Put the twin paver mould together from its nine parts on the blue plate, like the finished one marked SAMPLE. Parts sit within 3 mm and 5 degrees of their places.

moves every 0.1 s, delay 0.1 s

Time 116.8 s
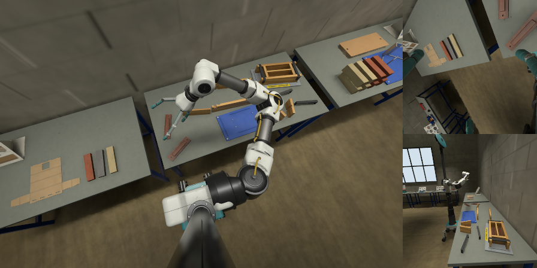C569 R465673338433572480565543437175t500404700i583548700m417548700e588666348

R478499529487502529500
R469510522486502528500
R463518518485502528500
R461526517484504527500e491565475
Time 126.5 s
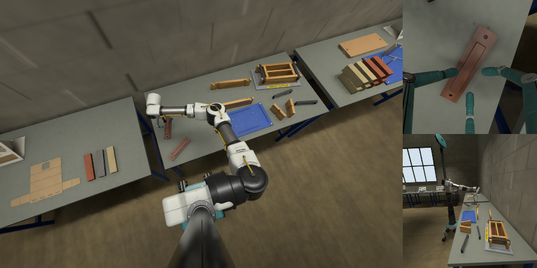C569 R439773378500600500400500498043t500472699i524514699m476514699e526686347

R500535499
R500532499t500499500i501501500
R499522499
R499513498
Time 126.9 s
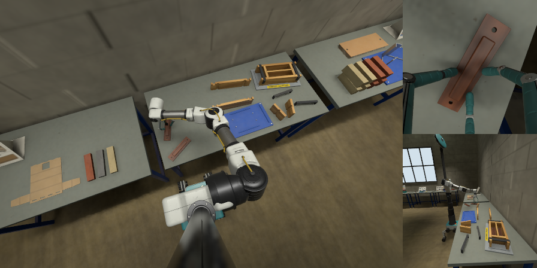C569 R439783378499600500400499499050t500469700i527516700m473515700e524691344

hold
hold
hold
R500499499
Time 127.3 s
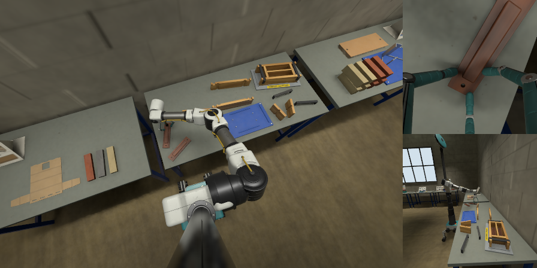C569 R439785378499600500400499499050t500469700i527516700m473515700e523692344

hold
hold
R500499499
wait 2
R500486499
R500474499
R500461499
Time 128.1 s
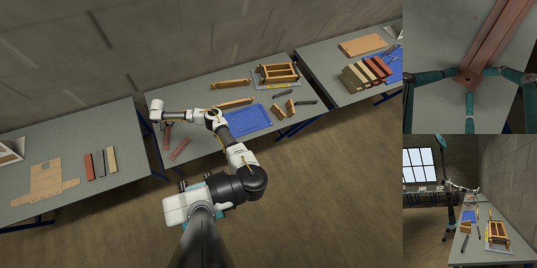C569 R440783378499600500400499499050t500469700i527516700m473515700e525690345

R500458499e506479511
R500468498
R499481499
hold
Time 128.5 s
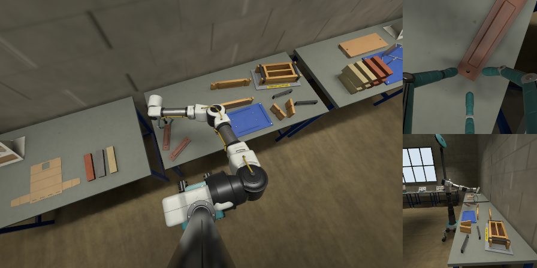C569 R440772378499600501400499499050t500469700i527516700m473515700e527685348

hold
hold
hold
R500500488
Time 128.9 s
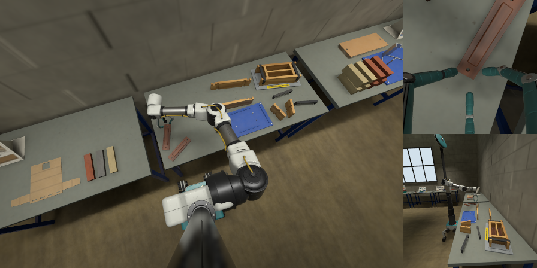C569 R440771378499600500400499499050t500469700i527516700m473515700e526685348

R499502477
R499504465500499499500
R498505459
R498506456
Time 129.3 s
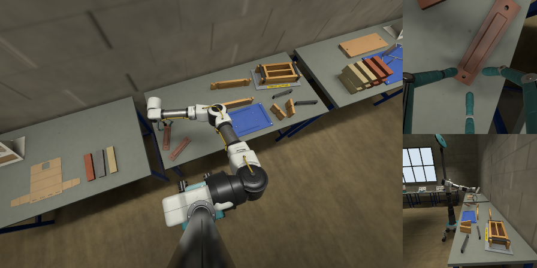C569 R439772369500600500400500498050t500469700i527516700m473515700e528687347

R498508457
R499515463
R499523472
R499529482
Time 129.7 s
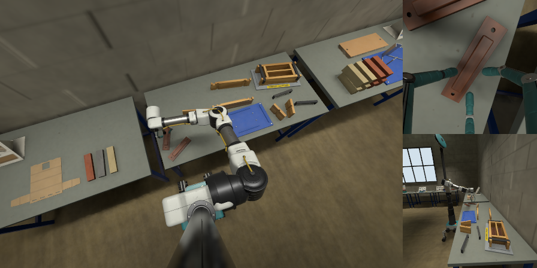C569 R439777358500600500400500498050t500469700i527516700m473515700e529692346

R499529490e496512493
R499521495
hold
hold
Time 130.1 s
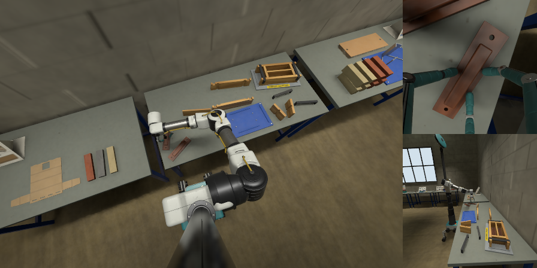C569 R439785356500600500400500498050t500469700i527516700m473515700e528695344

R499500499
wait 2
Rt500509501i493496502m507496502
hold
Rt500510500i492495501m509495501
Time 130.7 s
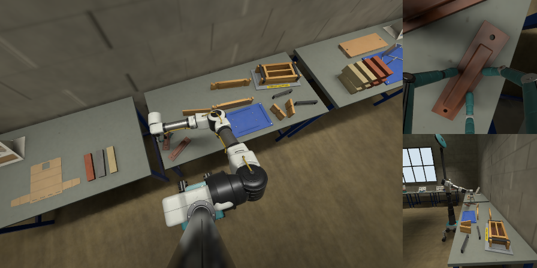C569 R439785356500600500400500498041t500474700i524514701m476513701e528695344

Rt500511499i489493499m511494499
Rt500512499i489492499m511493499
Ri493492499m508493499
Ri499493499m502493499
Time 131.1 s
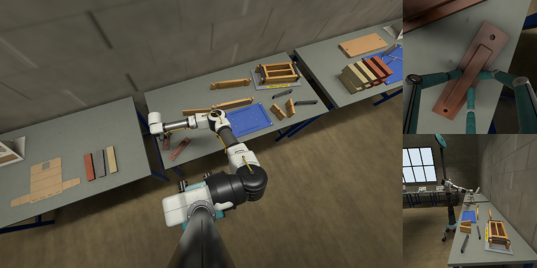C569 R439785356500600500400500498027t500477702i515512702m486512702e528695344

Ri502494500m499494500
Ri504494500m497494500
Ri505494500m496494500
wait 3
R500486499
R503473499500501500500
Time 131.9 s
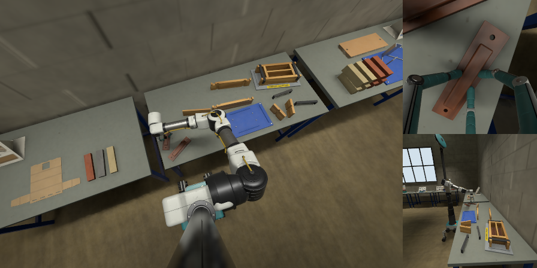C569 R439784356500600500400500498031t500478702i519512703m483512703e528695344

R517462502500504500500
R535460505500508499500
R553470509500512500500
R565481511500515500500e564493510
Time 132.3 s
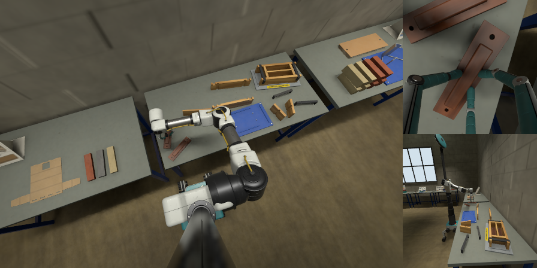C569 R448773357500600500400500505031t500478702i519512703m483512703e539691348

R572491512500516500500e570496505
R573496512500517499500e570496501
R574499512500517499500e570497496
R574500512499517499500e569496492
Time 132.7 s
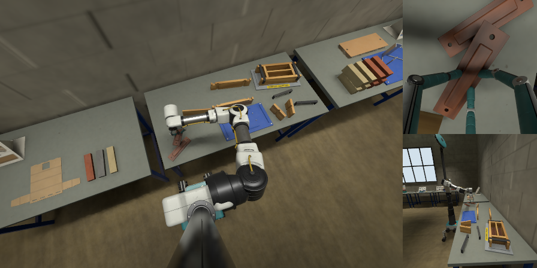C569 R470771361500600501403499522031t500478702i519512703m483512703e561690349

R574500512499517499500e569494488
R574499512499517500500e568491485
R574499512500517500500
R574499512500517500500
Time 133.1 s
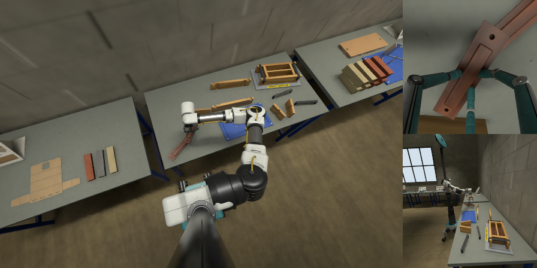C569 R493771366499600500408499540031t500478702i519512703m483512703e582687344

R574499511500517499500
R574499512500517499500
R574499512500517499500
R574499512500517499500
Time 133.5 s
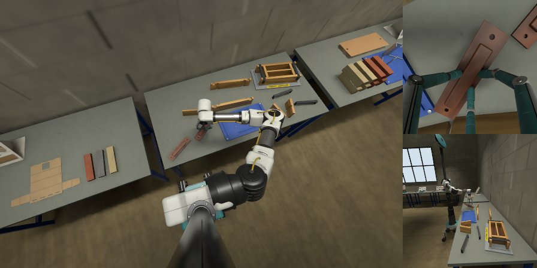C569 R516772370500600500418500557031t500478702i519512703m483512703e601684336

R574499512500517499500
R574498512500517499500e547478468
R574499512500517500500e544475468
R575498513500518500500
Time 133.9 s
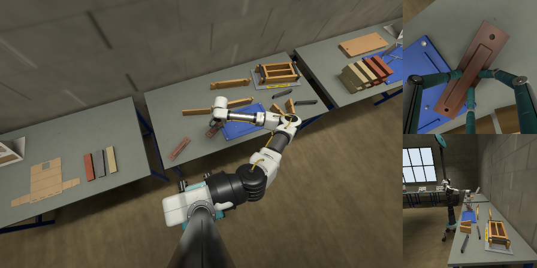C569 R540772374500600500429500571031t500478702i519512703m483512703e615678327

R575499513500518500500
R575499512500517499500
R574499512501517499500
R574498512501517499500
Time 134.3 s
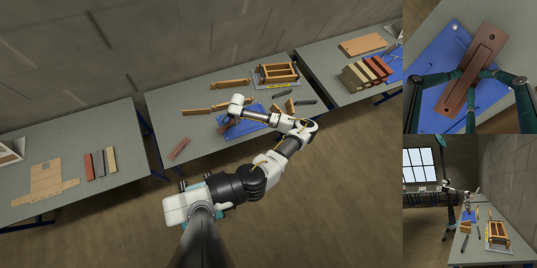C569 R563772378500600500444500583031t500478702i519512703m483512703e625671317

R573499512501517500500
R571501512501516500500
R558506509500513500500
R543511506500510499500
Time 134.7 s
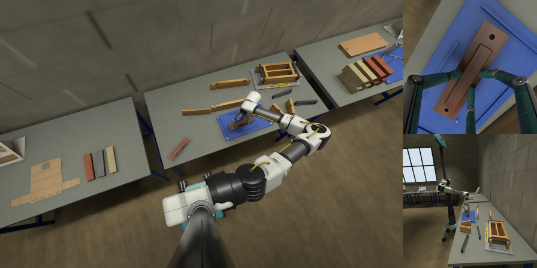C569 R585773383500600500460499592031t500478702i519512703m483512703e631666309

R524510503
hold
hold
hold
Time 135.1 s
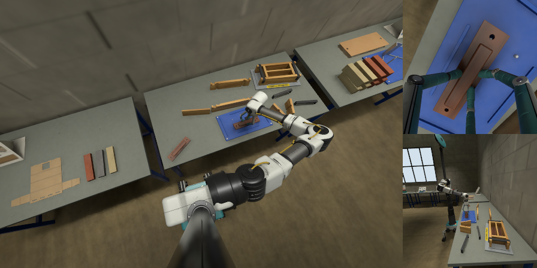C569 R592776383500600500464500593031t500478702i519512703m483512703e631666308

hold
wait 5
R498502501501501499500
R497506503
R497506502501502498500
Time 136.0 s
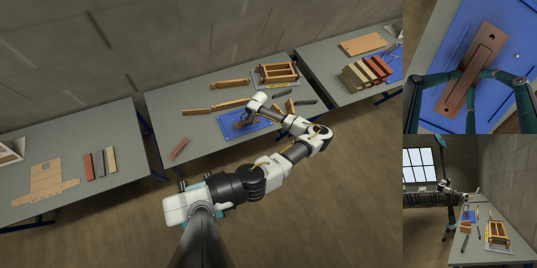C569 R591777384501600501465500594031t500478702i519512703m483512703e631667309

hold
hold
R499499499
hold
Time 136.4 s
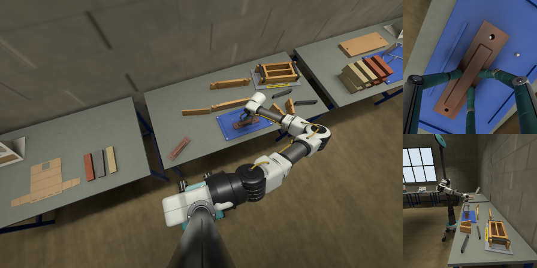C569 R591778385502600501466500594031t500478702i519512703m483512703e630668310

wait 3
R499499499500499500500
R500501499
R500503499
R500504498
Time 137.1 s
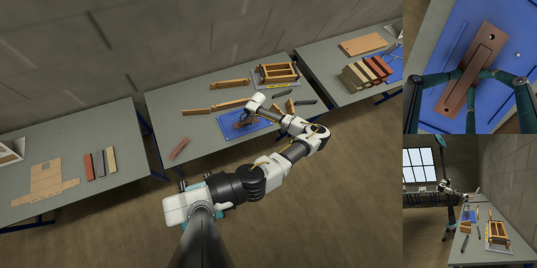C569 R591779385502600501466500594031t500478702i519512703m483512703e630668310

R499504498
R499503497
hold
R500501497
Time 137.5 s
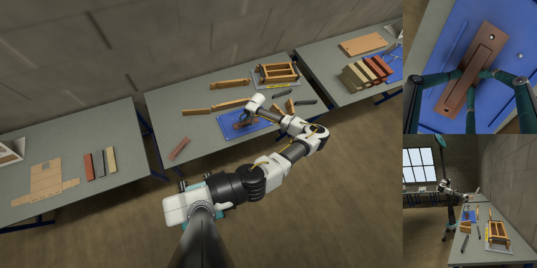C569 R591781384502600501465500594031t500478702i519512703m483512703e630669310

R500501498
R500501498
R499501498
hold
